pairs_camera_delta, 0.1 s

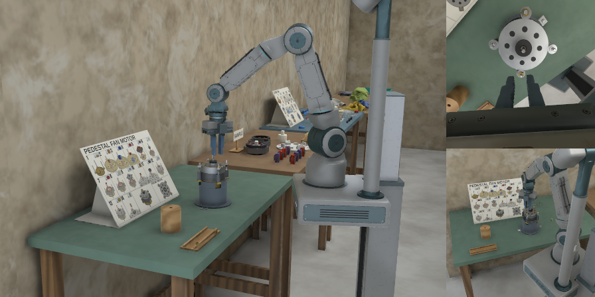R -22 12 1937, -2 98 21, 85 -10 51, 19. Base. Camera 1450, 1 -98 -21

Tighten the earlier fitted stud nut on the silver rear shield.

position x=+4 y=+23 z=-5 rotation rx=+0.1 ry=-7.3 rz=-1.6 | base forward=+0 left=+0 turn_left=+0.0
